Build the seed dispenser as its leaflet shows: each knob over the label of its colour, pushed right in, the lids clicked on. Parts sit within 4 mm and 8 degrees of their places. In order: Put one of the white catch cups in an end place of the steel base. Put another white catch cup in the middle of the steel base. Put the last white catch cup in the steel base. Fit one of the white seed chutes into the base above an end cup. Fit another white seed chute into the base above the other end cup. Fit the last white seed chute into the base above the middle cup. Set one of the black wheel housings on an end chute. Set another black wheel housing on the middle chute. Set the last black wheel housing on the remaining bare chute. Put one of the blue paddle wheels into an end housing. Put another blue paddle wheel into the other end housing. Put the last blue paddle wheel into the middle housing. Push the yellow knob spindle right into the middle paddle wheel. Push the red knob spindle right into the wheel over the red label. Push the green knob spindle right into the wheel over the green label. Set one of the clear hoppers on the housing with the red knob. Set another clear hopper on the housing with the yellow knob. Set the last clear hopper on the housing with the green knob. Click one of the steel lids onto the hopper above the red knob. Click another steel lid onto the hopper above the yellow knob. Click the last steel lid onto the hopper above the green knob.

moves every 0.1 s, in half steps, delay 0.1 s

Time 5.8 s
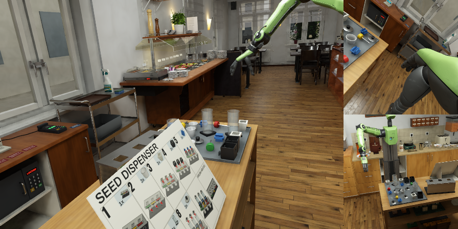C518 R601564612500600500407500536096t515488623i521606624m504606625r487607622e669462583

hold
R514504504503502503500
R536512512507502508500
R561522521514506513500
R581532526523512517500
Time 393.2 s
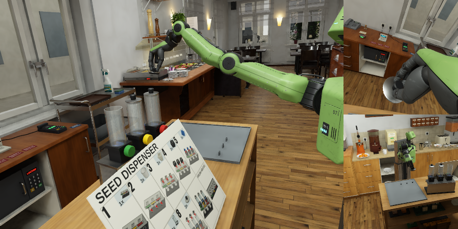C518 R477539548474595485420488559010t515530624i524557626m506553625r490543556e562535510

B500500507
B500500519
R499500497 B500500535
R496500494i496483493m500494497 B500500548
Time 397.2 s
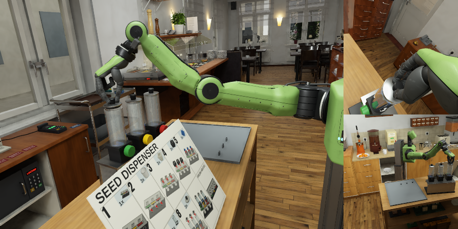C518 R449547438500600491400499494009t514529624i527553625m506553624r490543556e527547446

R500506500m500490495
R500510500503502499500t508529489i493480489
R500510500502504501500t505529489i495479490m499493496
R501512498500506500500t500522493i497484493m500499499
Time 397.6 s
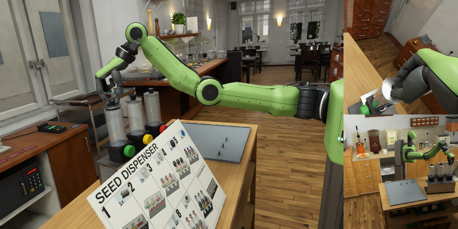C518 R449548438500600492400500495010t521528625i523556626m506550624r490543556e527548446

R501512498500506500500t497521494
R503512499500506500500t496521494i498482493
R502516501501506498500t497522493i495481492m500498499
R498520499501506498500t499524492i493480491m499495498
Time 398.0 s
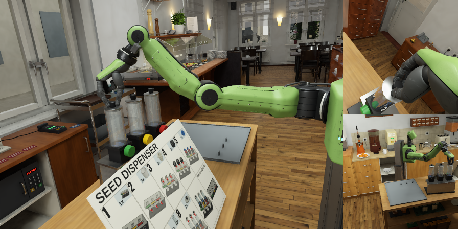C518 R449550438498600492400498500009t518530625i527556626m507553624r490543556e526552446

R495526498502504496500t500526490i492478490m499494497
R494530499502504496500t500527489i491478489m499493496
R492534498502504496500t501528489i492485494m499490494
R492534498502504495500i495483493
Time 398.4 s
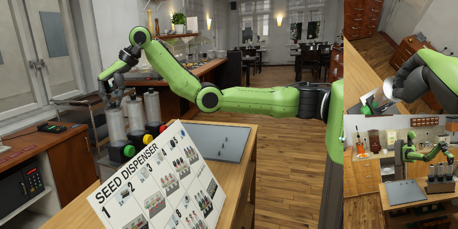C518 R450550438496600492400497503009t516531624i525558626m505553624r490543556e526555446

hold
R490526498502496492500
R490516498502492492500
R490510498502492495500
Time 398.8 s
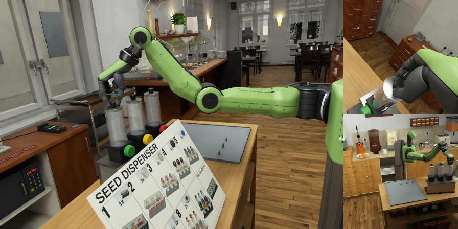C518 R449550438498600491400498502009t517531624i526557626m505553624r490543556e526553446

R494504499502492496500
R496502498502494496500
hold
hold
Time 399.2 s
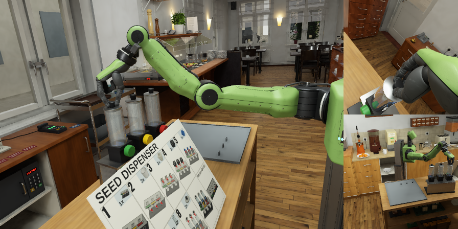C518 R449550438499600492400499498009t517531624i526557626m505553624r490543556e526551446

hold
Rt501514496i497491497m500495497
Rt500501500i500499500m500499500
Rt500499500i500502500m500502500
Rt500498500i500503500m500503500
Rt500497500i500504500m500504500
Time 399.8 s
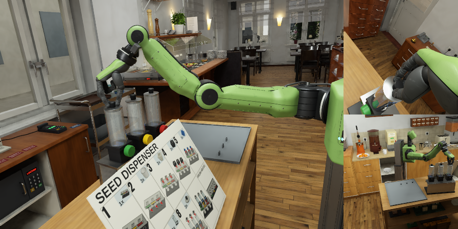C518 R449550438500600492400499498012t516529624i526558626m505554624r490543556e526551446

Rt500493499i501511499m500511500r500499502
Rt499489500i499516499m501517501r500498506
R498502499t499490500i499515499m501512501r500497507
Rt499492500i497508499m501508501r500498506
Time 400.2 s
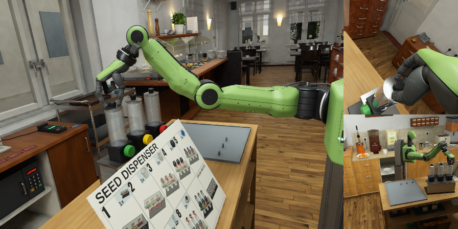C518 R449550438500600492400500498032t516522624i525571625m505567624r490541560e526551446

Rt499495500i499499500m501505501r500499504
R498494499t500503500i499496500r500500503
R498482499497498503500t500507501i500496501m501504502
R500460500493496506500t500507500m501502501
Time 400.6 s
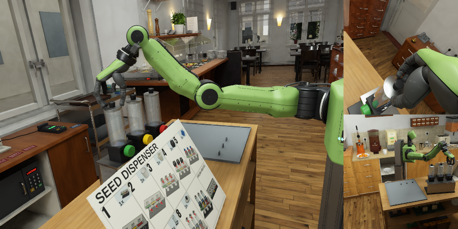C518 R449549438500600492400499498039t515518624i524572625m506572625r490540565e526550446

R504436502490496508500m500498500
R506418507488494512500i500499500
R506410511487494514500
R506416511489494515500
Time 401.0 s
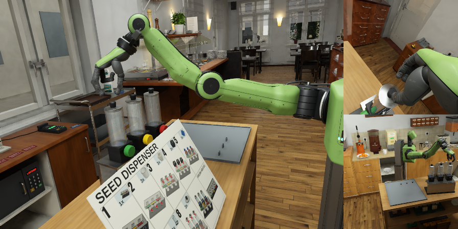C518 R449536438494599485400493495032t515523624i524571626m506571625r490540566e529538448

R506430511490494513500
R504454506494496508500
R503478503
R500496500499500502500
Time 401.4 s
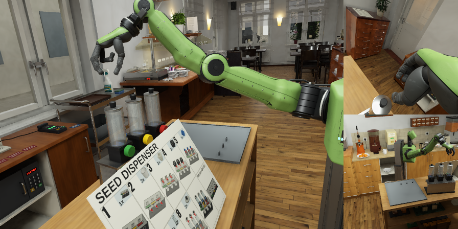C518 R450523440487597479401485492032t515524624i524570626m506571625r490540566e532530450

R498500499
hold
hold
hold
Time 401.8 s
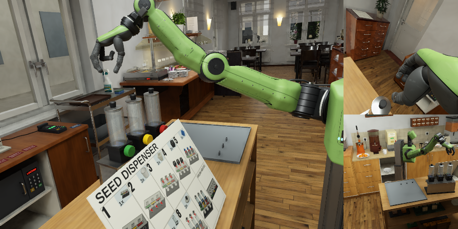C518 R450523440486597478402484492032t515524624i524570626m506571625r490540566e532530450

hold
hold
hold
hold
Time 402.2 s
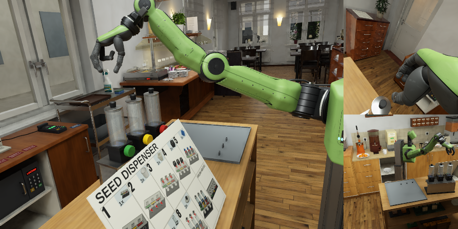C518 R450523440486597478402484492032t515524624i524570626m506571625r490540566e532530450

hold
hold
hold
hold
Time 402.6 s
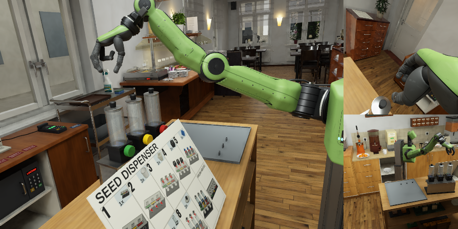C518 R450523440486597478402484492032t515524624i524570626m506571625r490540566e532530450

done
